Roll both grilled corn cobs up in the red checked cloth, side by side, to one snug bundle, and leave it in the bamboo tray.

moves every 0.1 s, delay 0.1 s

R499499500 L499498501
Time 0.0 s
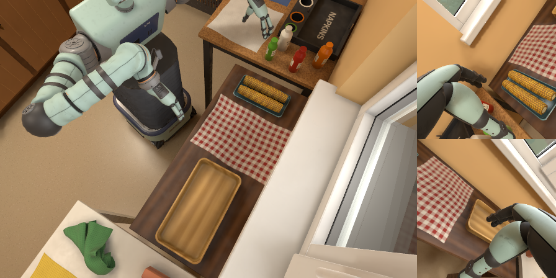C570 R468687352500600500572500430081t513490603i518589604m503590605e389653327 L539674421500600500428500570081t513510603i518411604m503410605e539661504

R499495501 L498495501e500497498
R498487502e497488504 L497487502e497487502
R497479502499500499500e495479506 L497479502499500499500e494478504
R496474502e494473508 L497474502e494473503
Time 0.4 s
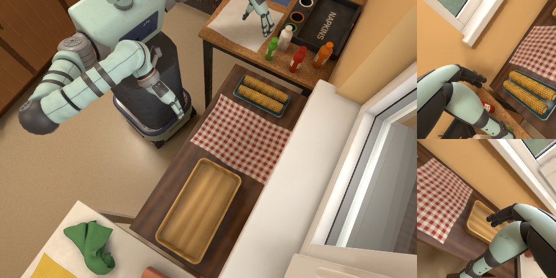C570 R468682352500600499572499430081t513490603i518589604m503590605e388648329 L539669421500600499428501570081t513510603i518411604m503410605e537656505

R497471502e494469509 L497470502e493470502
R499476501e496475507 L498475501e495475501
R500481499e497479506 L500481499e496479500
R501483499e497481505 L501484499e496481501
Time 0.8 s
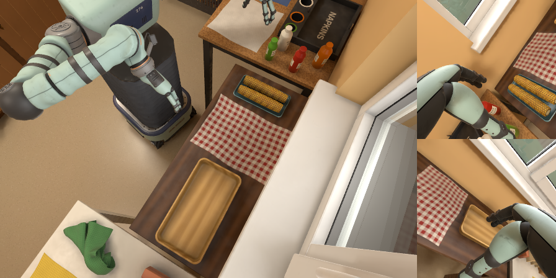C570 R467671353500600499572499430081t513490603i518589604m503590605e385635332 L538658422501600499428501570081t513510603i518411604m503410605e534643506

R500484500e498483504 L500485500e497483501
R499483501e497480505 L499482500e497481500
R499481500e497478506 L498481500e496479500
R499483500e498481505 L499483500e497481500
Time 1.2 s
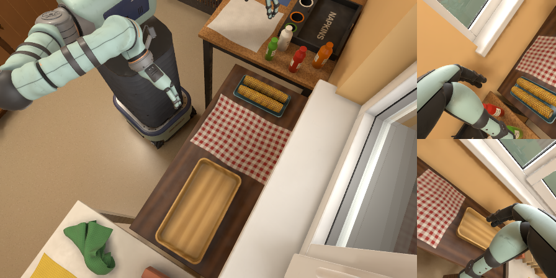C570 R468664352500600499572499430081t513490603i518589604m503590605e384626335 L538651422501600499428501570081t513510603i518411604m503410605e532634507

R500485499e499482504 L500485499e497482499
R501490499e499483504 L501490499501500500500e497483500
R500497499501500500500e500491502 L501497499e499491500
hold
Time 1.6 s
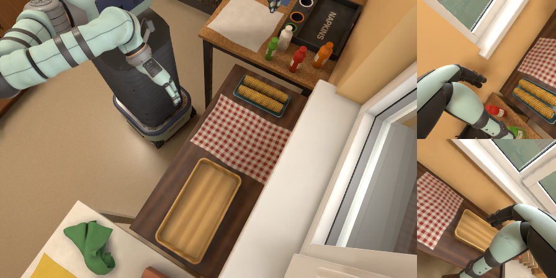C570 R468660352500600500572500430081t513490603i518589604m503590605e383619337 L539647421500600500428500570081t513510603i518411604m503410605e531627508

R500499500500500500500
hold
hold
hold
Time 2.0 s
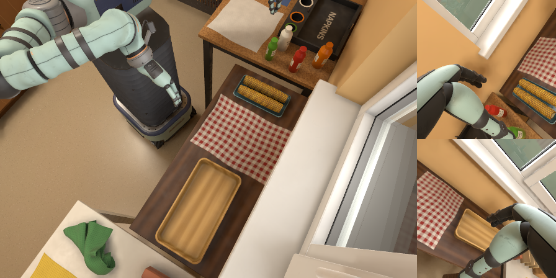C570 R469660352500600500572500430081t513490603i518589604m503590605e383619336 L539648421500600500428500570081t513510603i518411604m503410605e531627508

B505495504
B515487511
B525478518
B533471524
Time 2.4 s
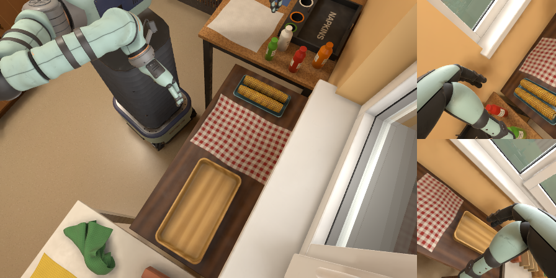C570 R472659348500600499574499433081t513490603i518589604m503590605e388619328 L541647419501600499426501567081t513510603i518411604m503410605e530628503

B540466529
B544462532
B546461534
B545462533
